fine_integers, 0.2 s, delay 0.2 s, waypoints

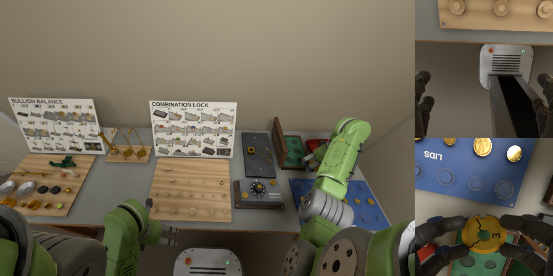R 481 -466 108, -1 2 -100, -23 97 2, 35, tips 18 -27 130, 18 25 130, -18 25 130, -18 -25 130. L 188 186 121, 0 0 -100, 0 -100 0, 126, tips 18 74 147, 18 -74 147, -18 -74 147, -18 74 147. Base. Camera 106 1 795, 61 2 -79, 2 -100 0
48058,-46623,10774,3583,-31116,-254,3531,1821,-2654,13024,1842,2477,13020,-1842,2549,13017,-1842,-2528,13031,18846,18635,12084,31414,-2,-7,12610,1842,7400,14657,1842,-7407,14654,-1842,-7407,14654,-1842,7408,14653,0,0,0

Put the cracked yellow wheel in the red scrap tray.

53887,-49672,10629,498,-31417,3,2035,1820,-2220,12834,1842,1849,12811,-1842,1909,12811,-1842,-1816,12748,18836,18675,12073,31422,-2,-30,12610,1842,7400,14657,1842,-7408,14653,-1842,-7408,14653,-1842,7408,14653,68,40,-4
